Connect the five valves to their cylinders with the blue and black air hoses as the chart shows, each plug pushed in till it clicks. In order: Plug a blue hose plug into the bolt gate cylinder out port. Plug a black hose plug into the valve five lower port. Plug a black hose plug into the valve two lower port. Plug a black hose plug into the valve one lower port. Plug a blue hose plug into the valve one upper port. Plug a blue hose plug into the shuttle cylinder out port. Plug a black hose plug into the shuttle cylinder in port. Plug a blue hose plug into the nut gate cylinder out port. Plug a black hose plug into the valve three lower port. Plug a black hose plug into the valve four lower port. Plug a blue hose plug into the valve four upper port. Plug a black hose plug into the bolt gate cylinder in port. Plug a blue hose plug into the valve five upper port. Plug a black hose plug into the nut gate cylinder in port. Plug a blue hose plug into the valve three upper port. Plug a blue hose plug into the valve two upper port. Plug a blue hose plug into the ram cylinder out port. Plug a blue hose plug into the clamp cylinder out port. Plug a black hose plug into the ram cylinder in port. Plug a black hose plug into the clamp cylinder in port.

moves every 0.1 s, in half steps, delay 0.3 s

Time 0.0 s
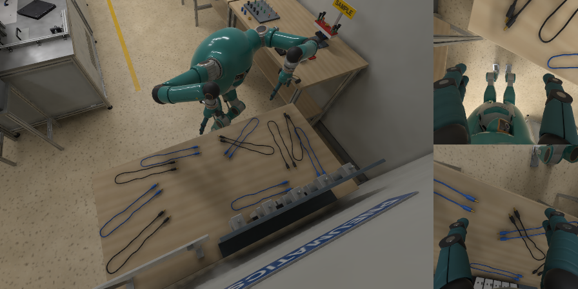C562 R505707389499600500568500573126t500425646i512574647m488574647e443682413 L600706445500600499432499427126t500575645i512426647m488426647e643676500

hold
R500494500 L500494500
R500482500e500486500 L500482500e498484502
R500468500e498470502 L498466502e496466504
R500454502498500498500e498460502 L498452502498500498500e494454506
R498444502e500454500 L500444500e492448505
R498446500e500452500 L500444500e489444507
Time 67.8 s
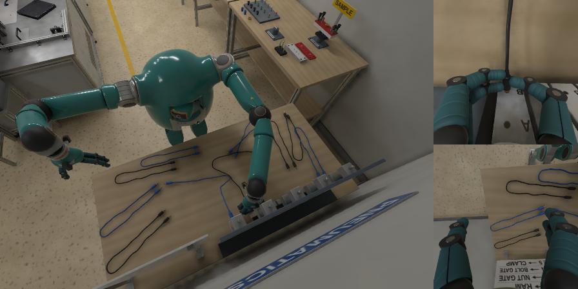C562 R386678314500600500592500540126t500425646i512574647m488574647e339652361 L550731287506599486592500538006t500514630i512492630m488490631e556665369

hold
hold
hold
hold
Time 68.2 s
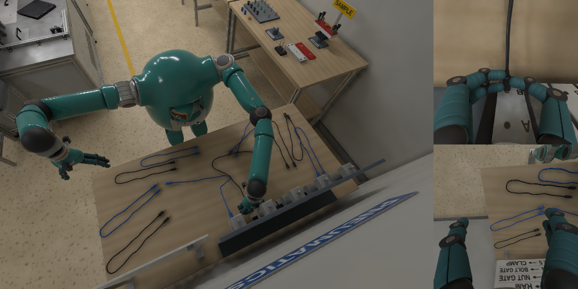C562 R386678313500600501592500540126t500425646i512574647m488574647e339651361 L550731287506599486592500539006t500514629i512492629m488490630e557665369

L500502498498500500500
L500500502496500498500
L498500506496502498500
L495500510496502500500
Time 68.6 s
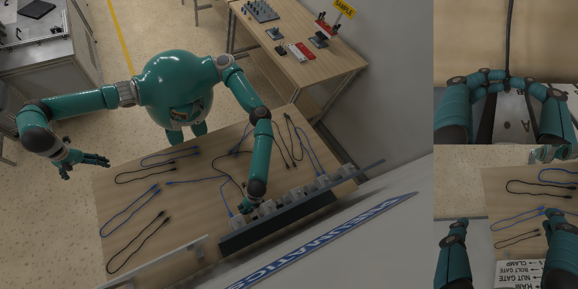C562 R386678313500600501592500540126t500425646i512574647m488574647e339651361 L550731287506599486592500539006t500514629i512492629m488490630e557665369

L493506514
L491510517
L491510517
hold
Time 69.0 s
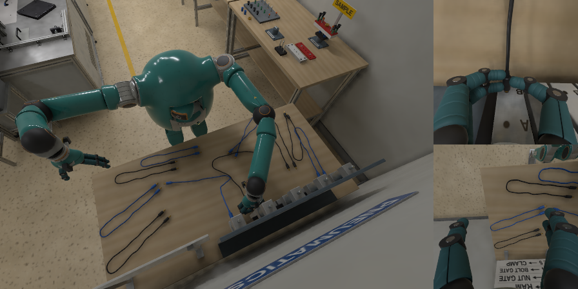C562 R386678313500600501592500540126t500425646i512574647m488574647e339652361 L550731288507598483592500538006t500514629i512492629m488490631e560664371

hold
hold
hold
hold
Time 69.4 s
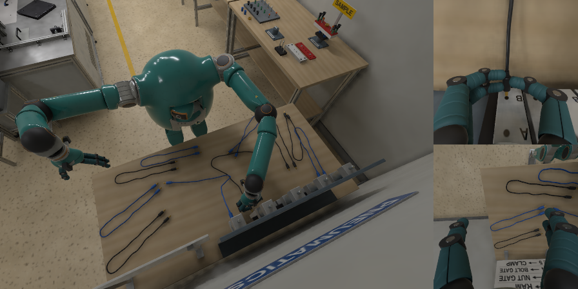C562 R386678313500600501592500540126t500425646i512574647m488574647e339652361 L549733290507598483593500538005t500514629i512492630m488490630e562665372

hold
hold
hold
L500498500
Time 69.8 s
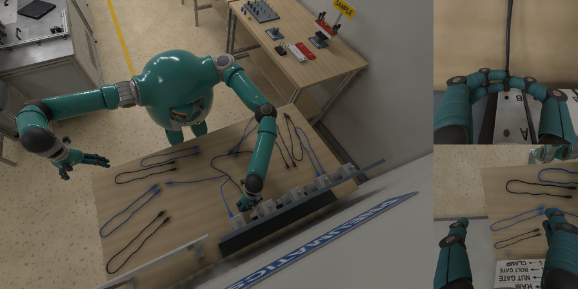C562 R386678313500600501592500540126t500425646i512574647m488574647e339652361 L549733290507598483593500538005t500514629i512492630m488490630e563665372

L502494500500502500500
L502492498
L502496496500502500500
L502502494
L505506492
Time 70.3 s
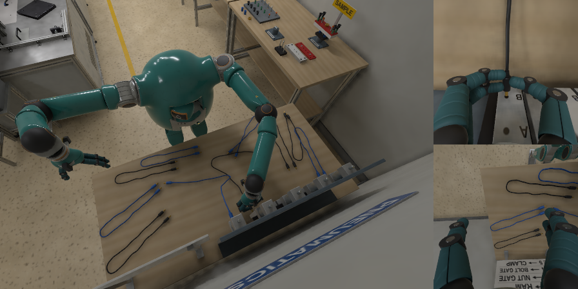C562 R386678313500600501592500540126t500425646i512574647m488574647e339652361 L549732290506598483593500537005t500514629i512492630m488490630e563664372

L505504492t500486491
L505498492
L505494492
L505490490
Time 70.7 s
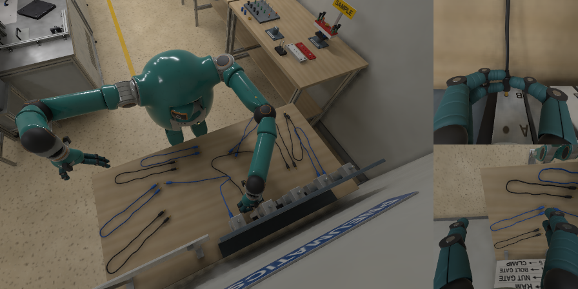C562 R386678313500600501592500540126t500425646i512574647m488574647e339652361 L550732289506598483593501536005t500514629i512492630m488490630e562665372

L507490486
L507490484
L507492484
L509492481
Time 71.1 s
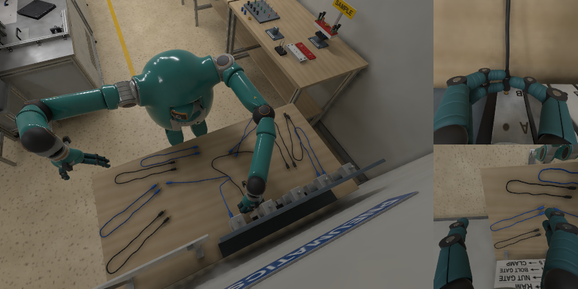C562 R386678313500600501592500540126t500425646i512574647m488574647e339652361 L550731288506598484593500536005t500514629i512492629m488490631e560665371

L511494479
L500502498500500500500
hold
L498504504
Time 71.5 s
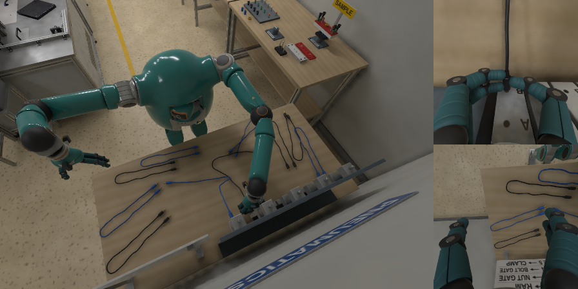C562 R386678314500600500592500540126t500425646i512574647m488574647e339652361 L550731287506599484593500536006t500514629i512492629m488490631e558665370

hold
hold
hold
L498504504
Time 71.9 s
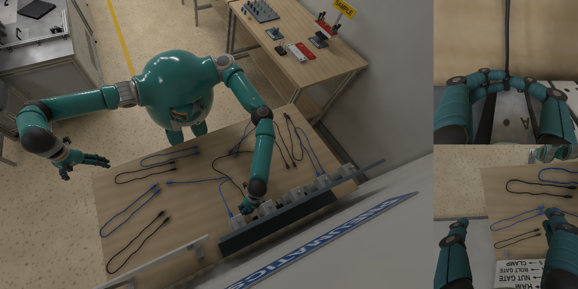C562 R386678313500600501592500540126t500425646i512574647m488574647e339651361 L551731287506599484593501536006t500514629i512492629m488490631e558665370

L496506506
hold
hold
hold
hold
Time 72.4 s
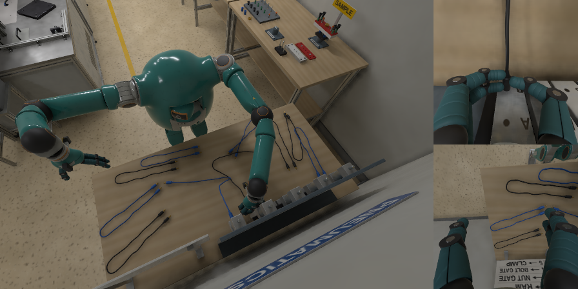C562 R386678313500600501592500540126t500425646i512574647m488574647e339651361 L551731287506599484593501537006t500514629i512492629m488490631e558665370

L498506506502500500500t500492496i500505498m500506497
L498506504t500501500i500501500m500501500
L498504504t500502500i500499500m500499500
L496498506502500500500t500503500i500497500m500497500
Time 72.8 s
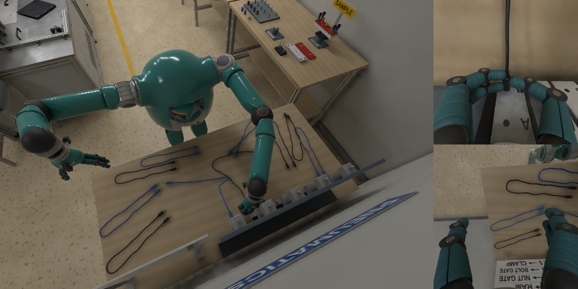C562 R386678313500600501592500540126t500425646i512574647m488574647e339651361 L551731287506599484593501537006t500514629i512492629m488490631e558665370

L495480510t500503500i500495500m500496500
L497458516t500508501i500491500m500490500
L506448538500490500500t500506500i500490501
L514452567500478500500t500503500
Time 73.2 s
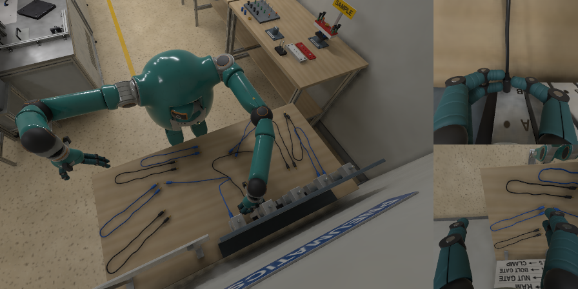C562 R386678313500600501592500540126t500425646i512574647m488574647e339652361 L550731288506599485593500537010t500517629i512490629m488488631e558666370

L528470592500464500500e584460566
L539488611502454502500e585466578
L544502619502446502500e579476583
L544504621502440500500e569480585
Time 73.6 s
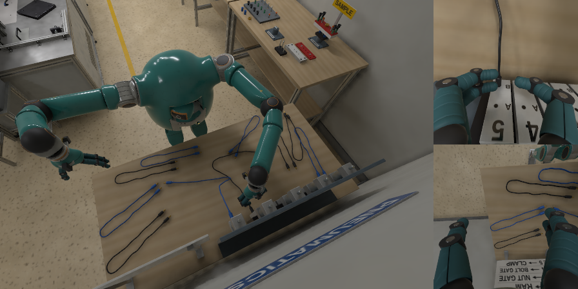C562 R386678313500600501592500540126t500425646i512574647m488574647e339652361 L553720301509599485587500550025t500522630i512480630m488479631e572656380

L544506621504438500500e559484584
L544506619504438500500e553486586
L544506617502440500500e544486587
L543508615502444500500e538488589
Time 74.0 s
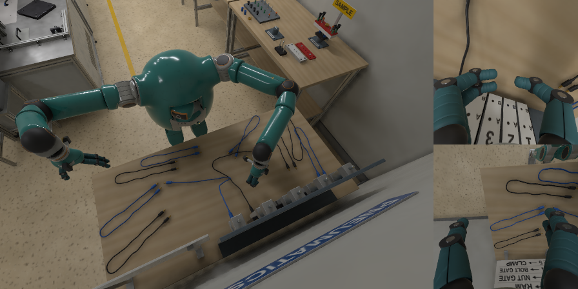C562 R386678313500600501592500540126t500425646i512574647m488574647e339651361 L561720323513599489563500578026t500522630i512479630m488479631e585653394

L539506603502452500500
L534514592504462502500
L527518574502472500500
L520526555502482500500
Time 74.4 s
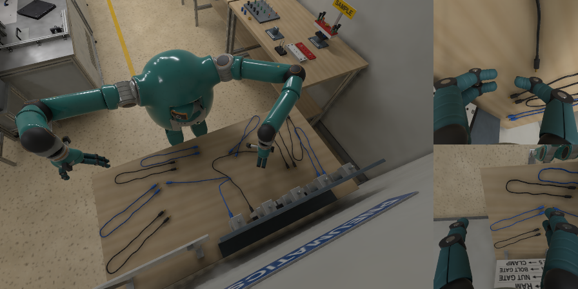C562 R386678313500600501592500540126t500425646i512574647m488574647e339651361 L570721348516599496525500597026t500522630i512479630m488479631e595649413

L512532533502490500500
L505532514
L502520504
hold
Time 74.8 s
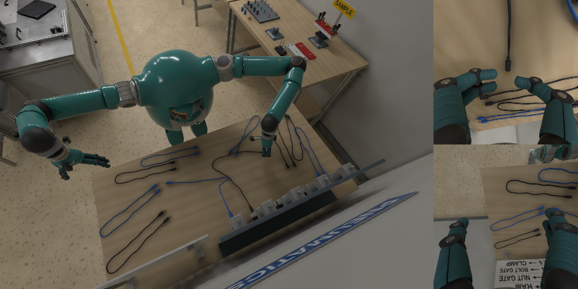C562 R386678313500600501592500540126t500425646i512574647m488574647e339652361 L576726363516599500507499600026t500522630i512479630m488479631e598649427

hold
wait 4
L498502498
L498508498
L496512498
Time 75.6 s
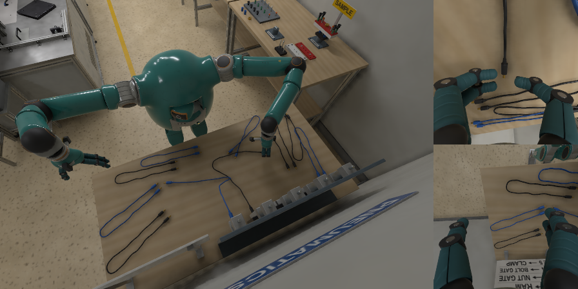C562 R386678313500600501592500540126t500425646i512574647m488574647e339651361 L576730364516599500506499600026t500522630i512479630m488479631e599651428

L496512498
L496510498
L496510498
L498512500
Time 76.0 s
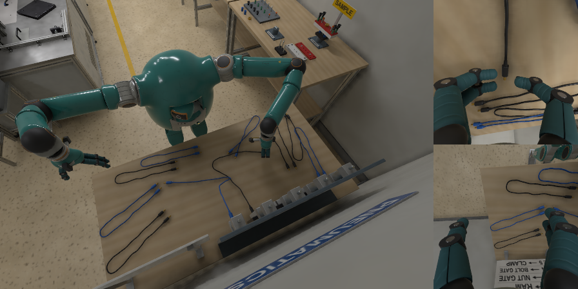C562 R386678313500600501592500540126t500425646i512574647m488574647e339651361 L575732363516599500506499600026t500522630i512479630m488479631e599652427

L498512500
L500510500
L500510500
L500512500
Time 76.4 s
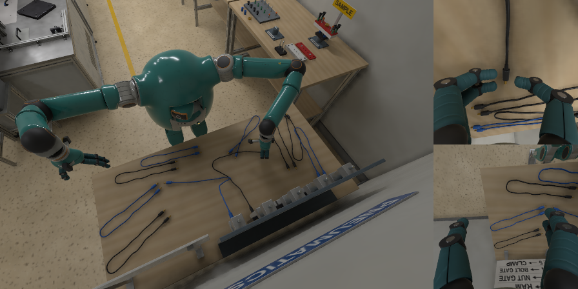C562 R386678313500600501592500540126t500425646i512574647m488574647e339651361 L575734363516599500506499600026t500522630i512479630m488479631e599653426

L500512500
L500510500
L500510500
L500512500
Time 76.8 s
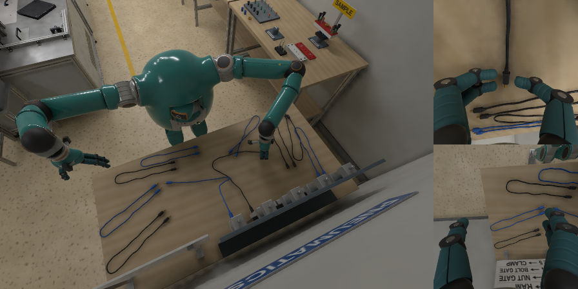C562 R386678313500600501592500540126t500425646i512574647m488574647e339651361 L575736363516599500506499600026t500522630i512479630m488479631e599654425

L500512500
L500510500
L500510500
L500512500
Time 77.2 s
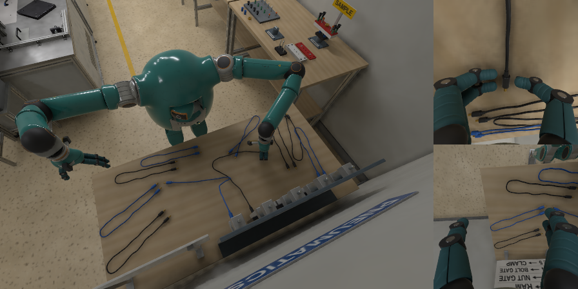C562 R386678313500600501592500540126t500425646i512574647m488574647e339651361 L575738363516599500506499600026t500522630i512479630m488479631e599655425

L500512500e500498498
L500500500
L500498502
Li500498502
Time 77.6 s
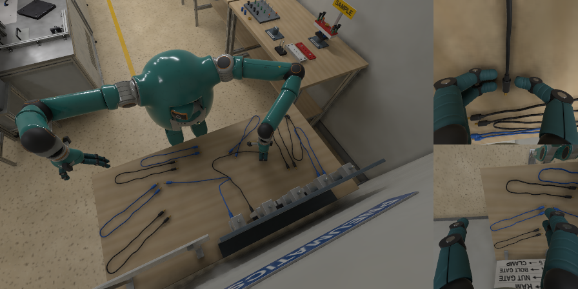C562 R386678313500600501592500540126t500425646i512574647m488574647e339651361 L575741363516599500506499600025t500522630i512480629m488479631e599656424

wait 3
Lt500498500i500501501m500502500
Lt500495500i500504501m500505500
Lt500495500i500505501m500505500
Lt500496500i500505500m500505500
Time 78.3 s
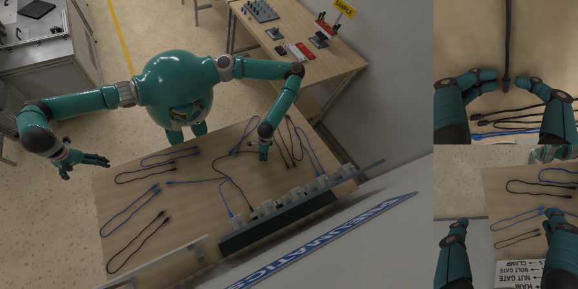C562 R386678313500600501592500540126t500425646i512574647m488574647e339651361 L575740363516599500506499600025t500522630i512479630m488479631e599655424

Lt500497500i500505500m500505500
Lt500497500i500505500m500505500
Lt500497500i500505500m500505500
Lt500496500i500505501m500505500
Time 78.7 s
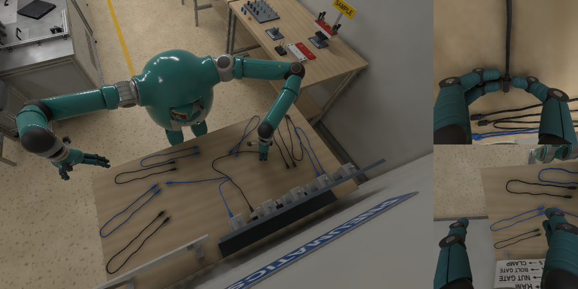C562 R386678313500600501592500540126t500425646i512574647m488574647e339651361 L575740363516599500506499600015t500517630i512484631m488485631e599655424

Lt500501499i500505500m500500499
Lt500497498i500503499m500504498
Lt500490494i500507496m500509495
Lt500485491i500510494m500513493
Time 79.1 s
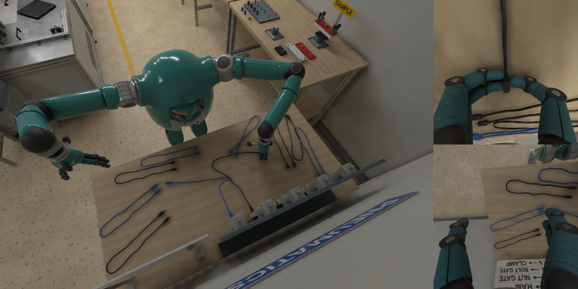C562 R386678313500600501592500540126t500425646i512574647m488574647e339651361 L575740363516599500506499600008t500515631i512489631m488489632e599655424

Lt500485490i500511493m500513493
Lt500486491
L500484502
L500460504
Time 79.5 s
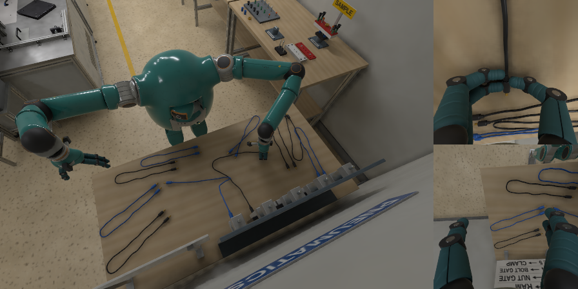C562 R386678313500600501592500540126t500425646i512574647m488574647e339651361 L575740363516599500506499600005t500513629i512491630m488490631e599655424

L499450512502492500500t500486491
L498458528502480500500
L497470540500466500500
L497482550500452500500
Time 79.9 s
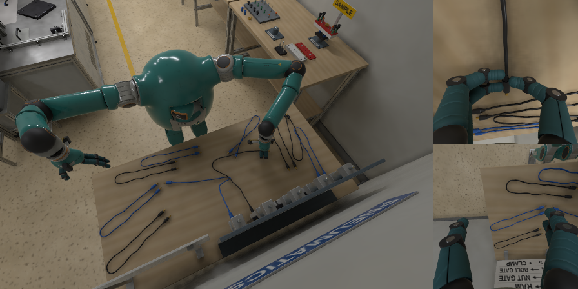C562 R386678313500600501592500540126t500425646i512574647m488574647e339651361 L575735364516599500506499600005t500513629i512491630m488490631e599653425

L496494554500446500500
L494502554500444500500
L497510552500444498500
L497516550500446498500
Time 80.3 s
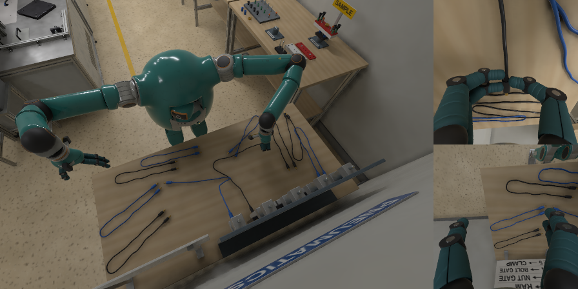C562 R386678313500600501592500540126t500425646i512574647m488574647e339651361 L574729374515599506473499596005t500513629i512491630m488490631e600650434

L497526542500458500500
L498536528500472500500
L499538514500484500500
L500532504
